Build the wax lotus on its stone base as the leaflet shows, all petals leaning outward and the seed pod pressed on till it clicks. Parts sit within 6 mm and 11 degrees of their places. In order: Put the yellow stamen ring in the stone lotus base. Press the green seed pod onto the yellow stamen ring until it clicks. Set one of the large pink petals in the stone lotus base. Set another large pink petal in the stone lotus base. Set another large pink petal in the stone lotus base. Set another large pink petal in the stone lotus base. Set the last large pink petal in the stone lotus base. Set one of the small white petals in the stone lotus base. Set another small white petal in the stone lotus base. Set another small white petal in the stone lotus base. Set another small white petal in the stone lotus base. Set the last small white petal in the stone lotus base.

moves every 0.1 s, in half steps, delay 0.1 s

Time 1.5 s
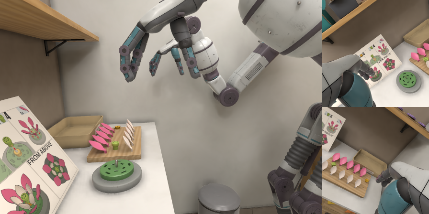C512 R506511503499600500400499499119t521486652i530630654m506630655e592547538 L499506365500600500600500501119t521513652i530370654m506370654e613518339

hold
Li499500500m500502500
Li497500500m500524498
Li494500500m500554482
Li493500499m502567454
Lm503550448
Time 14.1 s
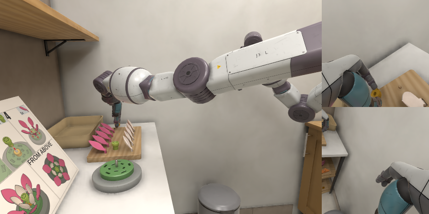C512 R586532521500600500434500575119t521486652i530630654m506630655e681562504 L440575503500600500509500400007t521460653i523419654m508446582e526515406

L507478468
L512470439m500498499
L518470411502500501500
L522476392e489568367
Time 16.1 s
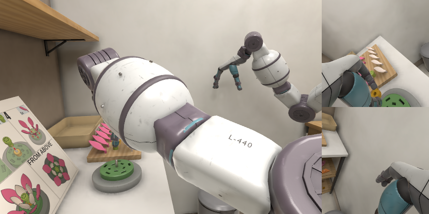C512 R586532521499600500434500575119t521486652i530630654m506630655e682562504 L463559398492600503508504400008t521460653i523419654m508444579e540537293

L498532489
L497510498
L500500500
hold
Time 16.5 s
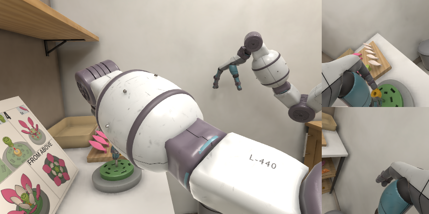C512 R586532521500600500434500575119t521486652i530630654m506630655e682562504 L464565394492600503508504400008t521460653i523419654m508444579e543539290

hold
hold
L498502499
L498506496
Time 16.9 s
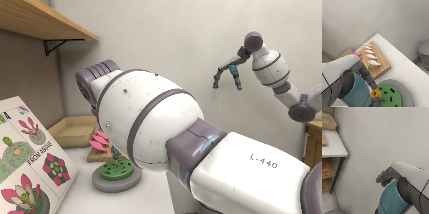C512 R586532521500600500434500575119t521486652i530630654m506630655e682562504 L464565394492600503508503400008t521460653i523419654m508444579e543539290

L498508493
L498510496
L498510499
L500512500t503485495
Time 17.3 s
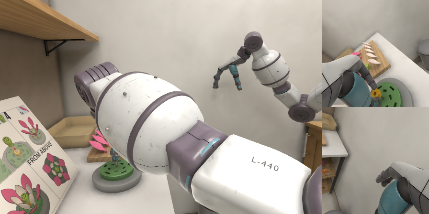C512 R586532521500600500434500575119t521486652i530630654m506630655e682562504 L463567393492600503508503400008t521460653i523419654m508444579e544540290

L500512500
L500512500
L500510500
L501512498
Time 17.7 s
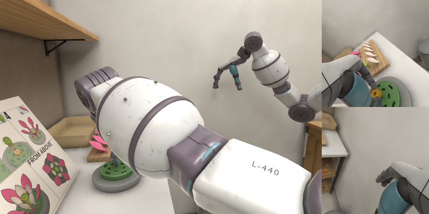C512 R586532521500600500434500575119t521486652i530630654m506630655e682562504 L463569393492600503508503400008t522460653i523419654m508444579e545541290

L501512498
L500512500
L500512500
L500512500
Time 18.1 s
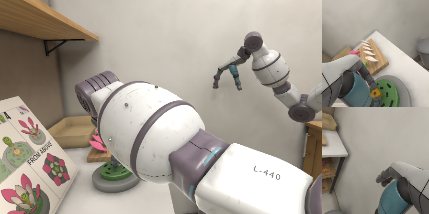C512 R586532521500600500434500575119t521486652i530630654m506630655e682562504 L463572393492600503508503400008t522460652i523419654m508444579e545542290

L500510500
L500506500
hold
hold
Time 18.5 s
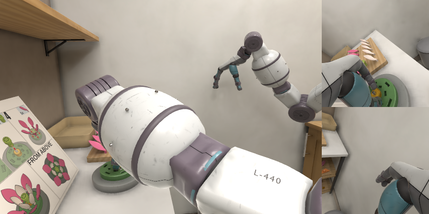C512 R586532521500600500434500575119t521486652i530630654m506630655e682562504 L463574393492600503508503400008t522460652i523419654m508444579e546543290

Lt501491498i501509498
Lt500498500i500502500
Lt500501500i500499500
hold
Lt500501500i500499500
Lt500501500
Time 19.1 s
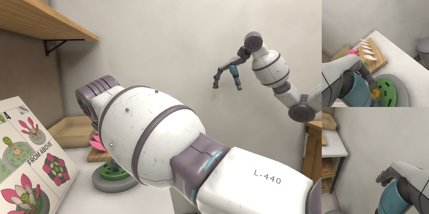C512 R586532521500600500434500575119t521486652i530630654m506630655e682562504 L463574393492600503508503400011t522461653i523417654m508444579e546543290

Lt500504500i499496500
Lt500505500
Lt501506500
Lt501505500i500500499
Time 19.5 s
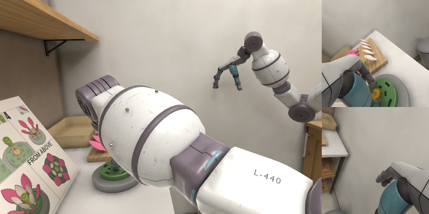C512 R586532521500600500434500575119t521486652i530630654m506630655e682562504 L463574393492600503508503400016t521465653i522413654m508444579e546542290

L500502500i500502500
Li500503500
Lt500501500
hold
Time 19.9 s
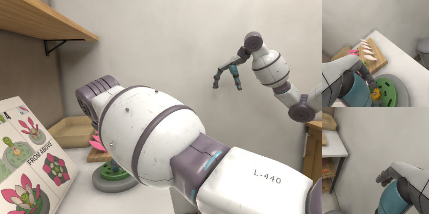C512 R586532521500600500434500575119t521486652i530630654m506630655e682562504 L463574393492600503508503400017t522467652i523416654m508444579e546542290

hold
L499496502t500499500i500501500
L496472512t500506500i500497500m500501506
L493448530t499506501i499496501m500500507
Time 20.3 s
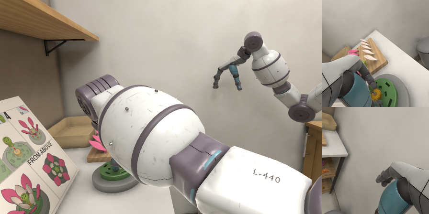C512 R586532521500600500434500575119t521486652i530630654m506630655e682562504 L463573393492600503508503400017t522467652i523416654m508444579e546542290

L487446555500500497500i499495501m500500507e453466533
L479462576498500496500m500499505
L473472587498500496500i500499500m500500503
L475484591499500494500m500500503e457508592
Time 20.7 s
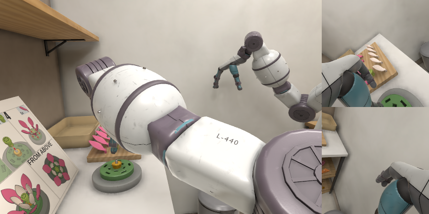C512 R586532521500600500434500575119t521486652i530630654m506630655e682562504 L459562409495600501508501400026t521474653i522411655m509444588e534536303

L474488593499500494500m500500503e464522605
L474490600499500494500e467518612
L474490600m500500502e469506609
L478496583500498500500m500501502e479500586
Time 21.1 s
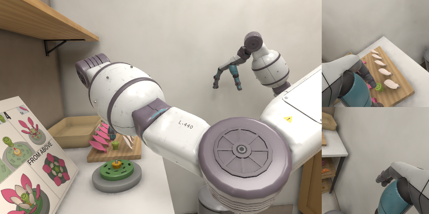C512 R586532521500600500434499575119t521486652i530630654m506630655e681562504 L453560430500600500508500400026t521474653i522411655m509444590e526539327

L487506558500498500500
L494506528
L497502508502500501500m500501501
hold
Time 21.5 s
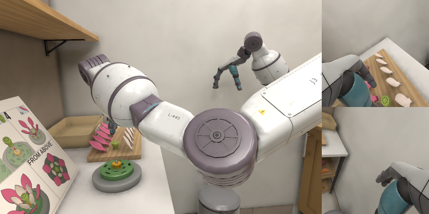C512 R586532521500600500434500575119t521486652i530630654m506630655e682562504 L451560438500600500509499400025t521474653i522411655m509445592e524539335

Lm500500501
hold
hold
L501520498
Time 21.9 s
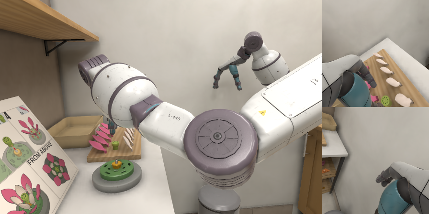C512 R586532521500600500434500575119t521486652i530630654m506630655e682562504 L452560438500600500509500400025t521474653i522411655m509446593e524539335

L500542500
L502556501
L500556500
L500550500
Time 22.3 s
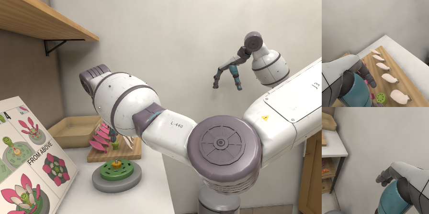C512 R586532521500600500434500575119t521486652i530630654m506630655e682562504 L452571438500600500509500400025t521474653i522411655m509446593e527543334

L499536502
L500520500
hold
hold
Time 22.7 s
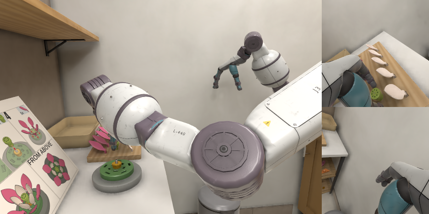C512 R586532521500600500434500575119t521486652i530630654m506630655e682562504 L452576438500600500509500400025t521474653i522411655m509446593e528544335

hold
Lt500498500i500503500
Lt500495500i500506500
Lt500495500
Lt500495500i501506500
Lt500496500i501506500
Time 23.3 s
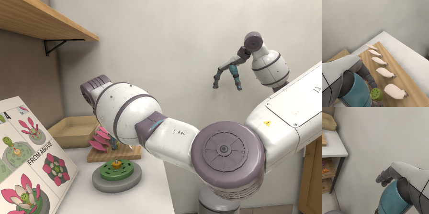C512 R586532521500600500434500575119t521486652i530630654m506630655e682562504 L452576438500600500509500400018t521469653i523416655m509446593e528544334

Lt500496500i501506500
Lt500496500i501506500
Lt500496499i500505499
Lt501486496i502515495m500500497
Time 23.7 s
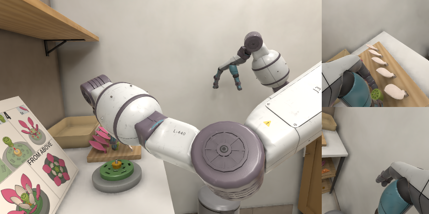C512 R586532521500600500434500575119t521486652i530630654m506630655e682562504 L452576438500600500509500400013t521466654i523421656m509446593e528544334

Lt502476492i504524491m500501496
Lt503472491i505527490
L500494500t504472491m500500496
L500490500i504527490m500500496
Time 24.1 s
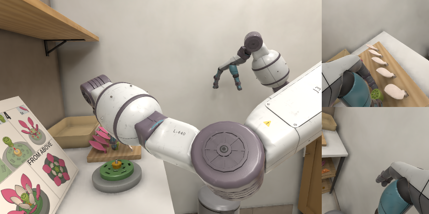C512 R586532521500600500434500575119t521486652i530630654m506630655e682562504 L452576438500600500509500400010t521465653i524423655m509446590e528544334

L500484500m500500496
L500484500m500500496
L500488500
Lm500500496
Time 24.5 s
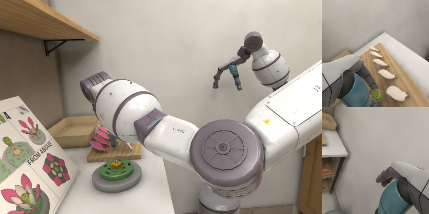C512 R586532521500600500434500575119t521486652i530630654m506630655e682562504 L452573438500600500509500400010t521465653i523423655m509446585e527543334

hold
Lm500500497
L501498496
L507484478m500499498
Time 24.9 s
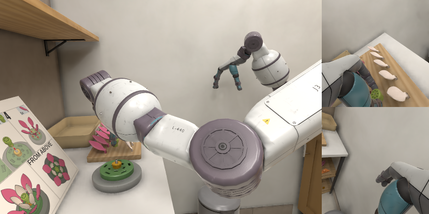C512 R586532521500600500434500575119t521486652i530630654m506630655e682562504 L452573438500600500509500400010t521465653i523423655m509446581e527543334

L512470454
L517466426
L524472403
L527478393501500498500
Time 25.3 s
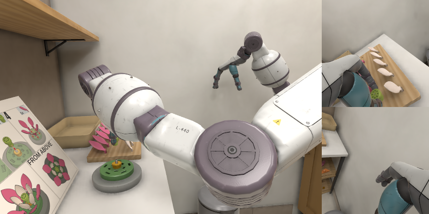C512 R586532521499600500434500575119t521486652i530630654m506630655e682562504 L454568429499600500509500400010t521465653i523423655m509445579e528541325

R500500500 L527482393
L525484399
L523486408
L519494427
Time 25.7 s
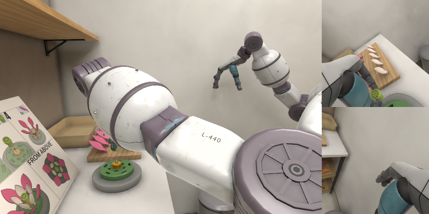C512 R586532521499600500434500575119t521486652i530630654m506630655e682562504 L460563403499600501509501400010t521465653i523423655m509445579e536536298

L514502448
L505506474
L500502493
hold
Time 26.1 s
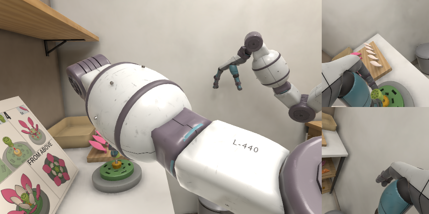C512 R586532521499600500434499575119t521486652i530630654m506630655e682562504 L463563394500600501509501400010t521465653i523423655m509445579e539536292

L500500500
hold
L500504500
L500510500502500501500
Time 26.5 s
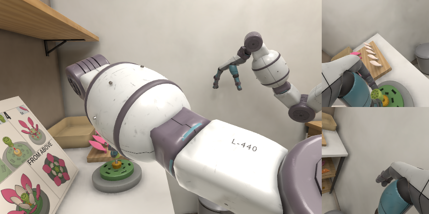C512 R586532521500600500434500575119t521486652i530630654m506630655e682562504 L463563394500600501509501400010t521465653i523423655m509445579e539536292

L500512500t506472491m500499499
L500510500
L500510500
L500512500
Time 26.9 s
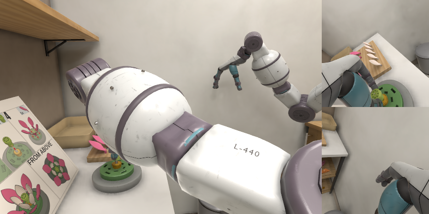C512 R586532521500600500434500575119t521486652i530630654m506630655e682562504 L463565394500600501509501400011t522465653i523423655m509444578e540537292

L500510500
L500510500
L500510500
L500510500
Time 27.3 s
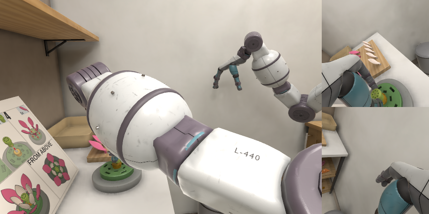C512 R586532521500600500434500575119t521486652i530630654m506630655e682562504 L463567394500600501509501400011t522465653i523423655m509444578e541538293

L500506500
hold
hold
L500510500
L500514500
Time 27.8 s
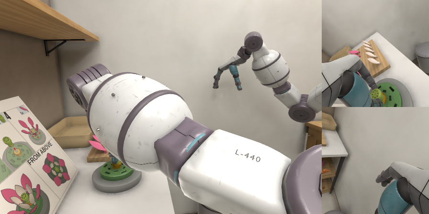C512 R586532521499600500434500575119t521486652i530630654m506630655e682562504 L463568394499600501509502400011t522465653i523423655m509444578e541538293

L500520500
L500524500
L500526500
L500526500t503473491
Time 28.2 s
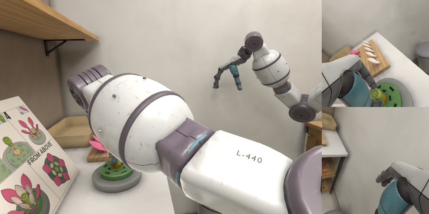C512 R587532521499600500434499575119t521486652i530630654m506630655e682562504 L462568394499600502509502400011t522465653i523423655m509444578e541538293

hold
L500524500
L500518500
L500508500
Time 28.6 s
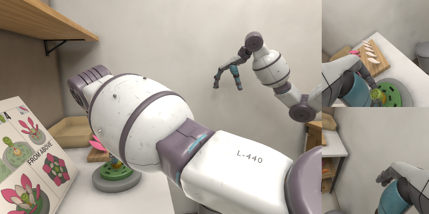C512 R587532521499600500434499575119t521486652i530630654m506630655e682562504 L463568394499600502509502400011t521464653i523423655m509444578e541538293

L500502500
L500498500
hold
hold
hold
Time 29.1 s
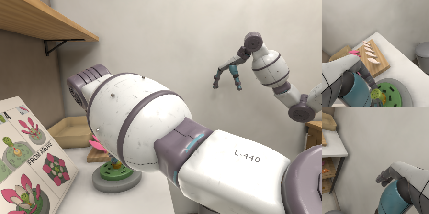C512 R586532521500600500434500575119t521486652i530630654m506630655e682562504 L463568394500600501509501400011t521465653i523423655m509444578e541538293

L500496500
L501494498
hold
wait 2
Re512492511 L501498498
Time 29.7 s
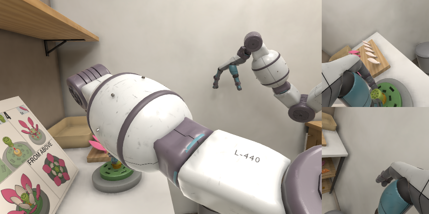C512 R586532521500600500434500575119t521486652i530630654m506630655e682562504 L463568394500600501509501400011t521464653i523423655m509444578e541538292

hold
hold
hold
Lt502483496i503517495
Lt500497499i500503499
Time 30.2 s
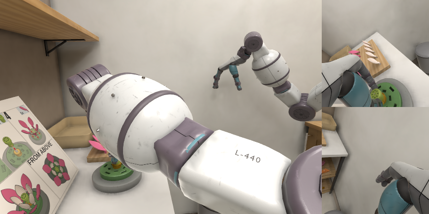C512 R586532521500600500434500575119t521486652i530630654m506630655e683561506 L463568394500600502509502400011t521465653i523422655m509444578e541538292

Lt500501500i500499500
hold
L500500500t500501500
Lt500501500i500500499
Lt500504500i499497500
Lt501508500i499492499m500501506
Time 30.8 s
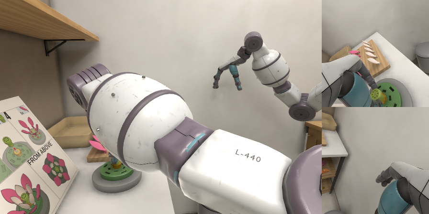C512 R586532521500600500434500575119t521486652i530630654m506630655e683561506 L463568394500600501509501400015t521467653i523420655m509444578e541538292

Lt501506500m500501507
Lt501502500m500500507
Lt500499500i500499500m500500508
Lm500500507
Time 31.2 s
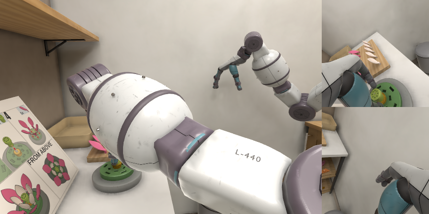C512 R586532521500600500434500575119t521486652i530630654m506630655e683561506 L463568394500600501509501400024t521473653i522412654m509445585e541538292

Lm500501505
Lm500500502
Lm500500502
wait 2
L498472503t500504500i499496500
